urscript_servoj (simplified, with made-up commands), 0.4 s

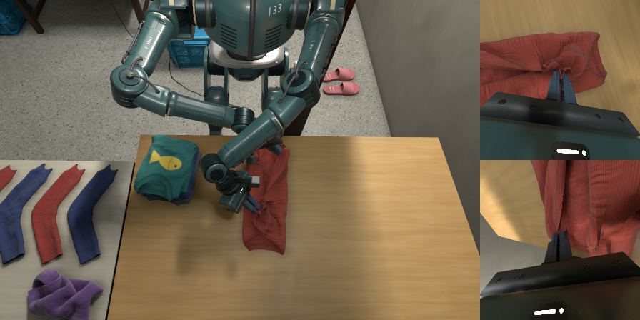R joints 91 18 -109 104 -90 37 -93, 384 96 36, -1 57 -82, -4 -82 -57, 3. L joints 89 -16 -118 42 -103 91 -57, 581 17 35, 28 55 -78, 89 -46 0, 5. Torso joints 329. Base. Camera 817 -41 859, -43 2 -90, 0 100 2
right: servoj([1.5944, 0.3078, -1.9092, 1.8237, -1.5784, 0.6413, -1.6186])
right: rq_move(249)
left: servoj([1.5448, -0.2848, -2.0516, 0.7264, -1.8051, 1.5953, -0.9950])
left: rq_move(244)
set_torso([0.329])
set_base([0.000, 0.000, 0.0000])

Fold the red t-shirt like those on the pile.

right: servoj([1.5893, 0.3104, -1.9105, 1.8248, -1.5832, 0.6343, -1.6195])
right: rq_move(248)
left: servoj([1.5289, -0.3023, -2.0748, 0.7166, -1.8251, 1.5922, -0.9946])
left: rq_move(245)
set_base([0.000, 0.000, -0.0001])
